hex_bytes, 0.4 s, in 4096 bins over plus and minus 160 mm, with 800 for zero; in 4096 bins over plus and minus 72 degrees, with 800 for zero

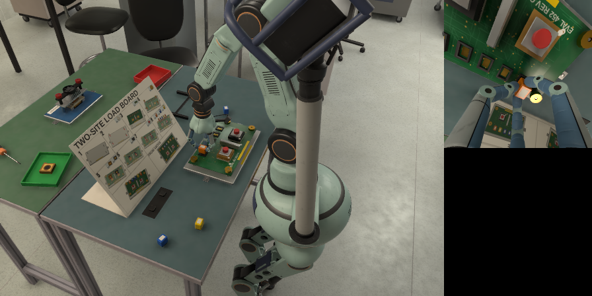R -62 918 994, 0 100 0, -38 0 -93, 17, tips 0 -6 145, 20 10 146, -19 9 145. Base. Camera 987, 0 68 73, 100 -1 0

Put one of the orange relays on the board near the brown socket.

7FE7FE875800800800FCE800800800800800800808810802800800800
